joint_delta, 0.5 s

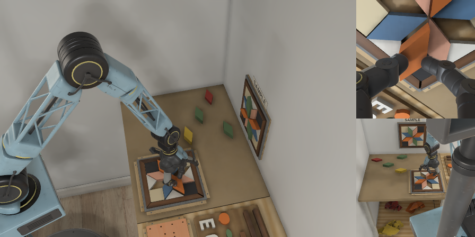R joints 10 38 1 121 -25 19 -12, 615 -119 79, 5 -13 -99, 90 44 -1, 17, tips 0 -22 176, 30 102 172, 0 18 178, -30 103 173. Torso joints 579. Base. Camera 255 -829 1376, 31 58 -76, 86 -51 -4

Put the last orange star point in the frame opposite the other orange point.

R495510494499498490504485t500503499i500500500m500494498r500500500
